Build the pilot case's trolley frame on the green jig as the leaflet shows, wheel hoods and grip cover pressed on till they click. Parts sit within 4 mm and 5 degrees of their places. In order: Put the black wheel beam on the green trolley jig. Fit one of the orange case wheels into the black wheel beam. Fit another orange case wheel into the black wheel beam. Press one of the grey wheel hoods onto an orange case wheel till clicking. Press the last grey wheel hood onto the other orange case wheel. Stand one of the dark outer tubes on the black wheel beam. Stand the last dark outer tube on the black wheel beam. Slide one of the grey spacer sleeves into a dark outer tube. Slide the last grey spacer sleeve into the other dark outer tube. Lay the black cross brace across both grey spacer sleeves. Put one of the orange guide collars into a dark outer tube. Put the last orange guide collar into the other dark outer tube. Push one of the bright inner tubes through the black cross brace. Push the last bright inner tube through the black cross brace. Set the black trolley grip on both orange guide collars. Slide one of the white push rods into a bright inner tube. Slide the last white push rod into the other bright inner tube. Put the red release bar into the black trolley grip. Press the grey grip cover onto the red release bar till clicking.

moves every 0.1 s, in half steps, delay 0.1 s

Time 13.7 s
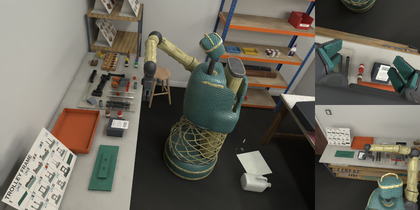C541 R513743556500600501488501401112e522689677

hold
R500498500
R500492500e500492500
R500482500e500482500
R500472500e500472500
R501466498e500466500
R500458500e500460500
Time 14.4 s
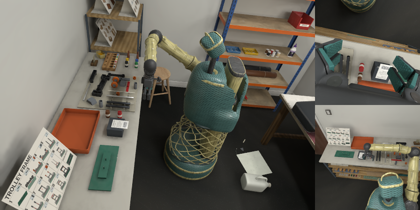C541 R513739556500600501488501401112e522684677

R500450500e500456500
R500446500e503452499
R501454498e501456498
R501458498e500458500
R500458500e500458500
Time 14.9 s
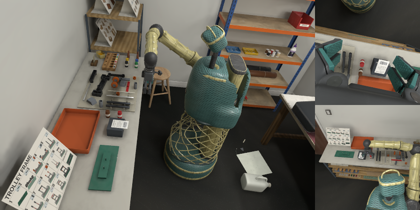C541 R513726556500600501488501401112e522672676

R500460500e499460502
R502460501e500458500
R500458500e500456500
R500456500e500456500
R500454500e500456500
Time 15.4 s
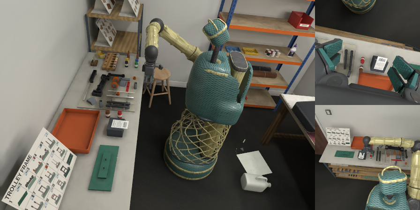C541 R513714556500600501488501401112e522660677

R500458500e500458500
R500458500e500458500
R500460500e500458500
R500458500e500458500
R501460498e500460500
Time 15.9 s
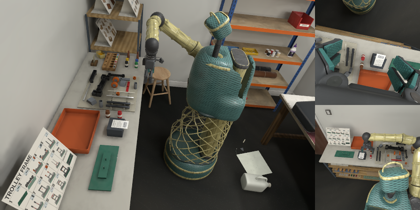C541 R513703556500600501488501401112e522649677

R501458498e500460500
R500460500e500460500
R500460500e500460500
R502460501e500460500
R500462500e500460500
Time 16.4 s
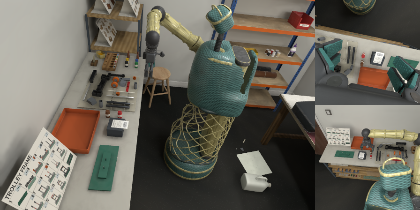C541 R513692556500600501488501401112e522638677

R500460500e500460500
R500460500e500460500
R500458500e500460500
R501460498e500460500
R501460498e500460500
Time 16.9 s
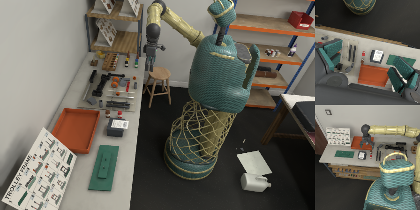C541 R513682556500600501488501401112e522629677

R500466500e497462501
R500474500e497466501
R500482500e497476501
hold
hold
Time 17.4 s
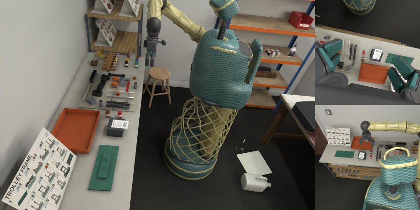C541 R513674556500600501488501401112e522619677

hold
hold
hold
hold
B500500502
B500500508
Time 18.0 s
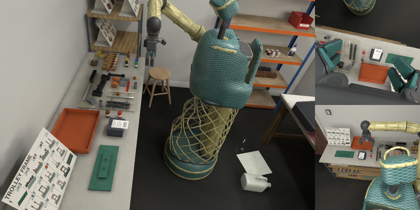C541 R513673556500600501488501401112e522620676

B500500516
B500500524
R502500497 B500500531
B500500538
B500500545
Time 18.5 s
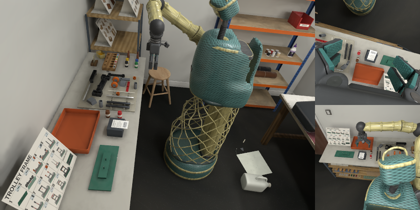C541 R519673543500600501498501400112e516620664

B500500552
B500500558
B500500563
R502498497 B500500568
B500500573
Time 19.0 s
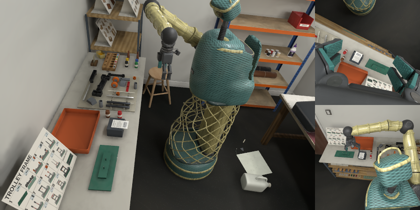C541 R538673517500600501520501402112e508619634

R501500498 B500500576
B500500579
B500500581
B500500583
B500500584
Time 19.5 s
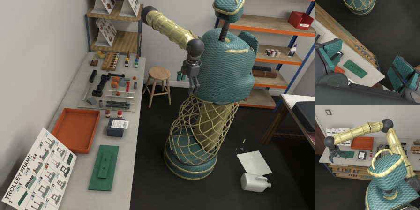C541 R571673490500600501548501412112e508620593

B500500584
B500500583
B500500582
B500500580
B500500578
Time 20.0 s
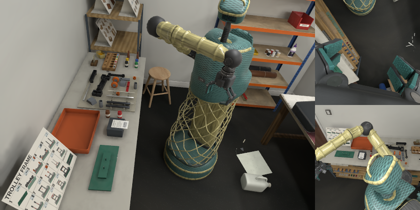C541 R613673473499600501573501432112e521619551

B500500574
B500500570
B500500566
B500500560
B500500554
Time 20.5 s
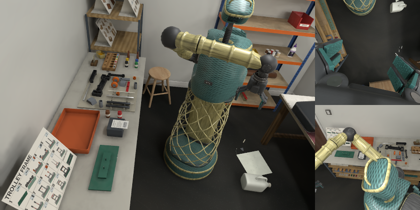C541 R650673469499600500588501453112e540619522

B500500549
B500500543
B500500535
R497500501 B500500527
B500500520
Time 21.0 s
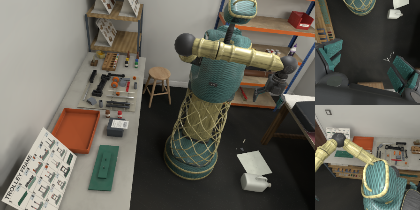C541 R670673472499600500594501466112e553619509

B500500513
hold
B504500501
B512500499
R498500496 B520500499
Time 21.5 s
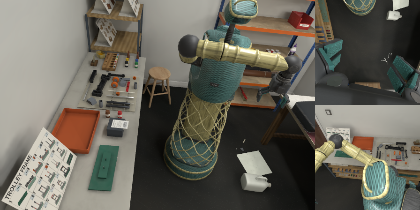C541 R673673471499600500595501469112e557619503

B528500499
B536500500
B543500500
B549500500
B555500500
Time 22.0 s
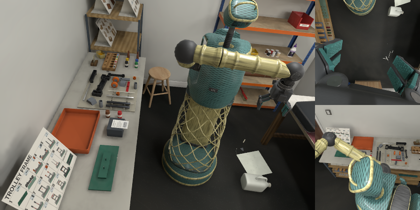C541 R667673451499600500595501469112e550619483

B560500499
B563500499
B565500500
B567500500
B567500500
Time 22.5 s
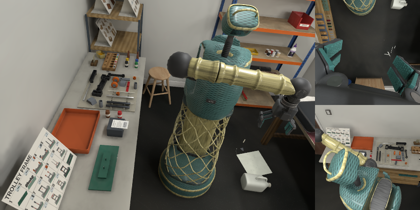C541 R657673422499600500595501468112e542620458

B565500500
B563500500
B560500500
B556500500
B550500499
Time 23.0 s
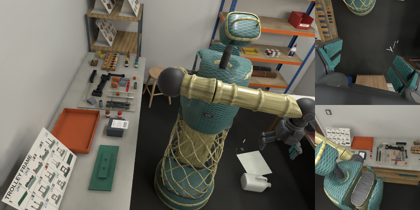C541 R645673386499600500595501468112e529620420

B544500499
B537500500
B529500500
B521500500
B513500500
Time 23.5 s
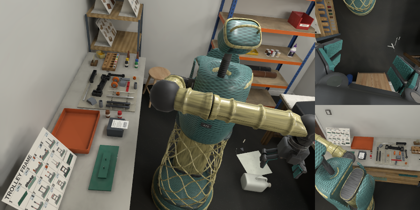C541 R639674369499600501595501468112e523620402

hold
B500500495
B499500487
B500500479
R496500500 B500500471
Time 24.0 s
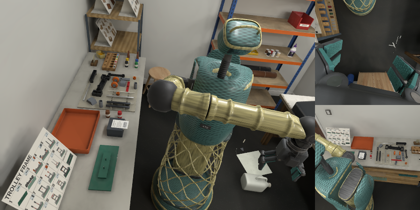C541 R634673367499600500594501465112e519619404

B499500464
R499498502 B499500457
B500500449
R498500499 B500500442
B500500438
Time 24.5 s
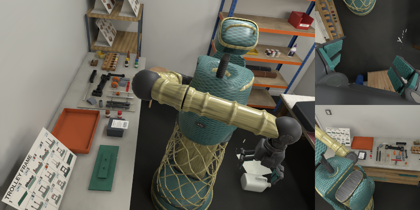C541 R609673365499600500586501449112e502620422

R499500502 B500500432
B500500428
B500500424
B500500421
B500500418
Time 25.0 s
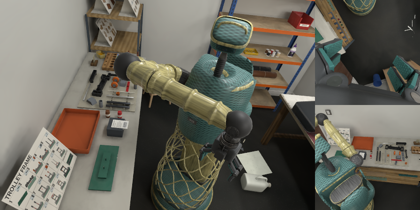C541 R570673371500600501569501428112e482620454

B500500418
B500500417
R500500500 B500500416
B500500418
B500500419
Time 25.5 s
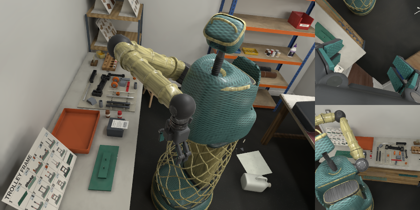C541 R533673387500600501546501411112e473620488

B500500422
B500500425
B500500429
B500500434
B500500439
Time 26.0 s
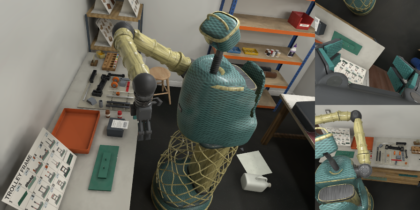C541 R502673414500600501519501402112e473620528

B500500445
R504500498 B500500452
B500500459
B500500466
B500500474
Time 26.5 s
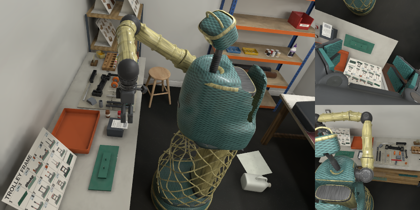C541 R487673435500600501501501400112e480620555

R499500497 B500500482
R500500496 B500500490
hold
hold
hold
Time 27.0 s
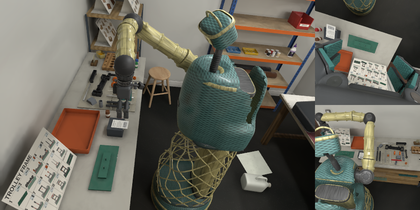C541 R484673441500600501496501400112e483620562

hold
R494508517500504500500
R487518539500508500496
R478530564500514500500
R471536581500518500494
R469542592500522500500
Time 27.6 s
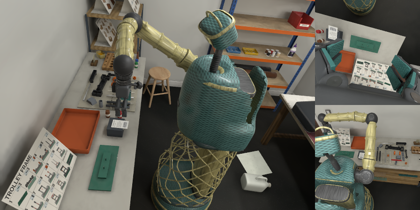C541 R481677448500600501490501400108e482621570

R468542594500522500497
R468544594501522498500
R468544594501520498497
R467544595500520500500
R467542595500522500497
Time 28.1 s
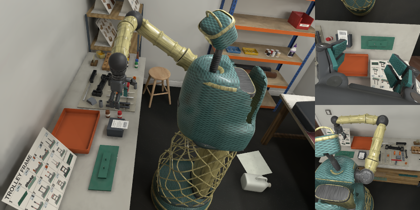C541 R472689474500600500471501404097e483627595

R467542595502522501500
R467544593503522499497
R467544593501522498500
R467544593500522500497
R468544594500522500500
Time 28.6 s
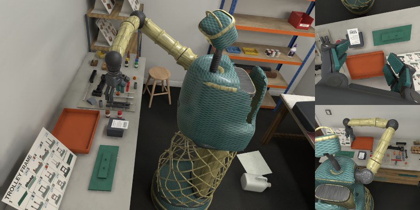C541 R462702502501600500450500414089e490635622

R468544594502522501497
R467544595502520501500
R467544593502520501497e532536568
R468544594501522498500
R468544594501522498497
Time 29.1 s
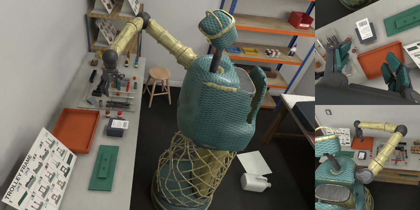C541 R453715528500600500433500425081e499645642

R467542593502522501500
R467542593502522501500
R468544594502522501500
R468544594502522501500
R468544594500522500500e536536547
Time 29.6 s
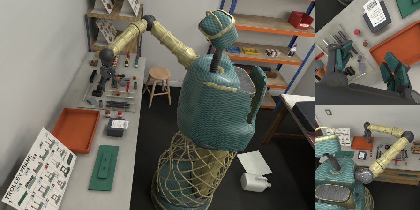C541 R444727554501600500419501441078e509652657

R468544594500520500500e536538544
R468544594502520501500e534532539
R468544594502522501500e532528532
R467542593502522501500e532528532
R468544594502522501500
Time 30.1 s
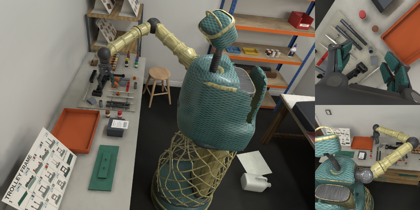C541 R435739580501600500409501459078e518662667

R468546594502522501500
R468544594502522501500
R467542593502522501500
R468544594500522500500
R468544594500522500500
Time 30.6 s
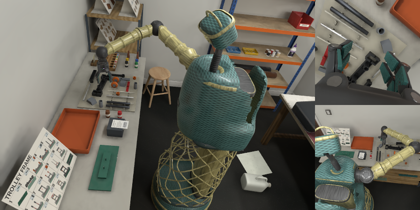C541 R426751606501600500402501478078e524668672

R468544594502522501500
R467544593502522501500e511524509
R468544591502520501500e507526507
R468548591502520501500e501524503
R469550589502520501500e496524500
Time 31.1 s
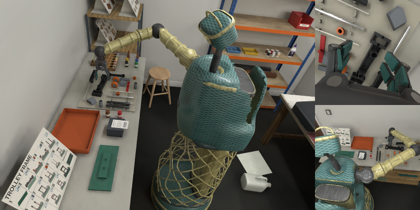C541 R417764632502600499400502498078e525674674

R472554580502518501500
R476554568501516503500
R483546541501512503500
R493534519
R498518503
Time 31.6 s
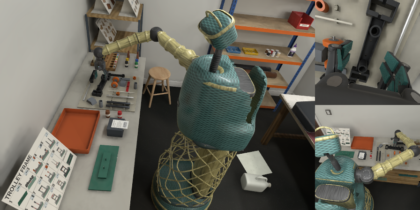C541 R411778650501600499401501513078e523680673

hold
R500498496502500501500
hold
hold
hold
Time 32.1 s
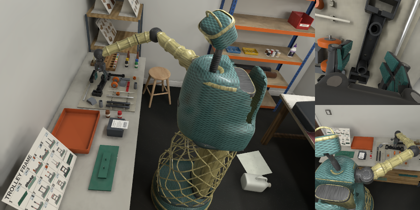C541 R411779650501600500401501513078e523681673

hold
hold
R499496497
hold
R501498498
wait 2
R501518503500500500487
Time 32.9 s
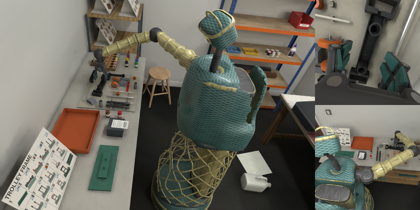C541 R411779650501600500401501513078e523680673

R500538504
R500556504
R501562503502500501500
R502552501
R503536499
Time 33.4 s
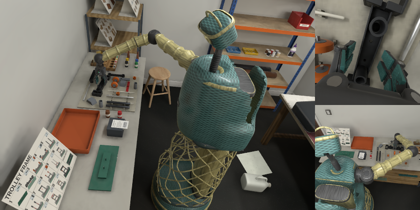C541 R411793651501600500401501513065e520686671

R501520498
R501512498
hold
hold
R500496500500500500467
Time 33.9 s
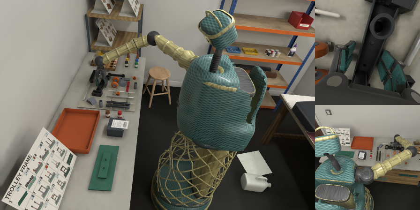C541 R411796651500600500401500513065e519687670

hold
R499498497
hold
hold
hold
R501478498
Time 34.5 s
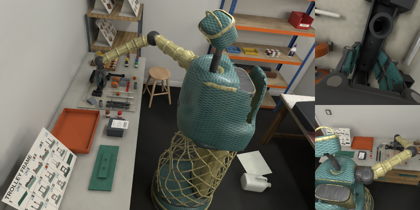C541 R411796651500600500401500513043e519687670

R501454498
R501424491
R505406477
R508408450
R514424423e509470504
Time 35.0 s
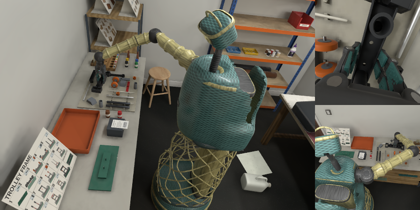C541 R411782650500600500401500513043e522681672

R518444405e503478499
R521460397e494480494
R521474393498498499500e486484489
R521482390e478486483
R522488388e471490479
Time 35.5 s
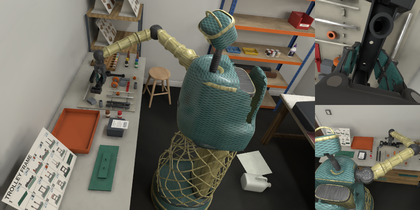C541 R417768622500600501401500512043e521674671

R522492388498498499500e469494478
R522496388498496499500
R523496386
R522494388500498500500
R522492388
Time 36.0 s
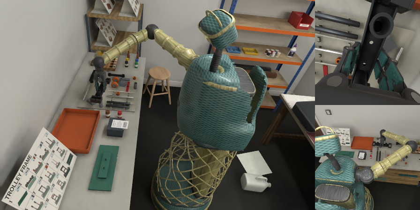C541 R422767592500600501401500511043e511671663

R521492390
R522494388498498499500
R521494390e455500455
R521494390500498500500
R523496391500498500500
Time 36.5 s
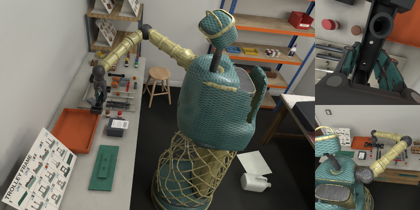C541 R428766563501600501400501510043e498669650

R521494390
R521494390498498499500
R521494390
R523494391500498500500e455500433
R521494393
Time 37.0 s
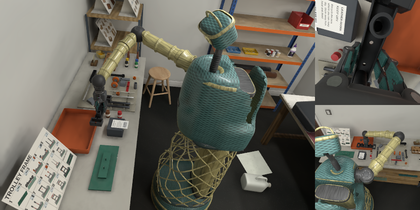C541 R433765536501600501400501508043e487667636

R521494393499498502500
R521494390
R521496390498498499500
R521496390
R521494393500498500500e468504413
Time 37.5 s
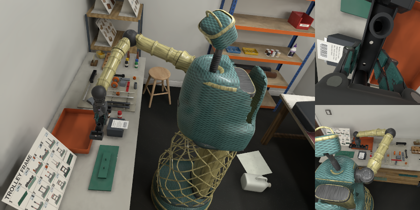C541 R439765503501600501400501507043e474666609

R523494391499496502500
R520496391
R520496391
R521502390
R521510393500498500500
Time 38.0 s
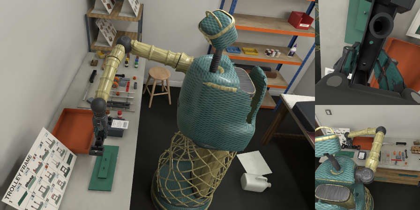C541 R445764473501600501400501505043e467668583

R522522395
R519536403e491536411
R514558423
R510572447497498501500
R505564474
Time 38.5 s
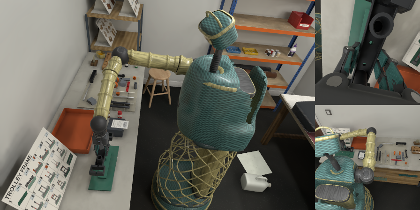C541 R450775448501600501400501504043e464678560

R502542494
R502518501
R502506501
hold
R499498502
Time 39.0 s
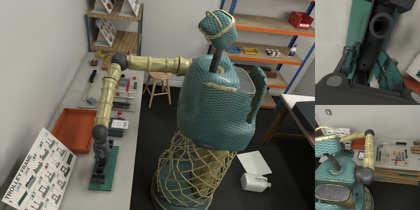C541 R451783446501600500400501504043e464681558

hold
R501498503
R501500503
R500500504
hold
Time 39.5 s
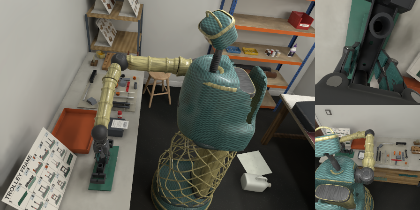C541 R450783447501600500400501504043e464681559

R502498501
hold
hold
R506502499502500501500
R512504500
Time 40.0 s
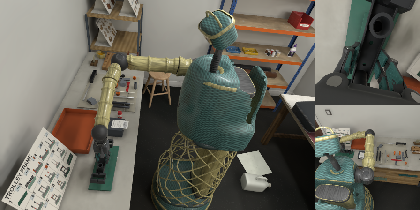C541 R450783447501600500400501504043e464681559

R513506499
R510506499499498502500
R506508499
R502510501500500500500
R500512500
